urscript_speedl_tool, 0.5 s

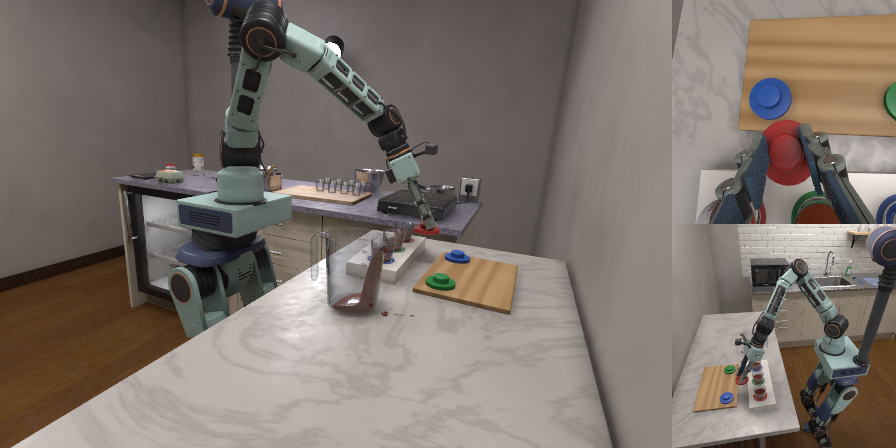R 254 230 972, 47 88 -9, -19 0 -98, 33. Base. Camera 351, 1 25 97, 100 -4 0

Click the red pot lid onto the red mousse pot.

speedl(in_tool([-0.078, -0.148, -0.076, 0.13, 0.00, -0.23]), a=5)
rq_move(198)
set_base([0.000, 0.000, 0.000])
